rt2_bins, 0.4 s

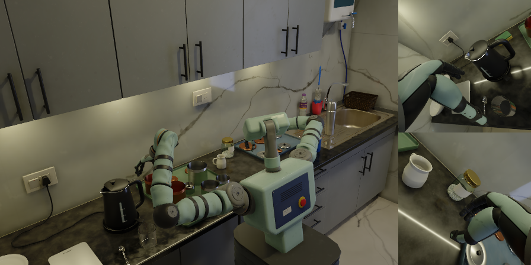R 568 -386 121, 6 0 -100, 99 -11 6, 32, tips 13 17 104, 18 62 105, 3 61 105. L 346 429 350, 0 0 -100, -87 -50 0, 81, tips 13 10 103, 18 -89 104, 3 -90 105. Base. Camera -784 1012 1060, 74 -55 -39, -62 -79 -5

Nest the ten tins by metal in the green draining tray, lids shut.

0 126 51 124 127 129 93 154 128 128 128 128 128 128 128 128 128 128 128 128 128 128 128 0 128 128 128 128 128 128 128 128 128 128 128 128
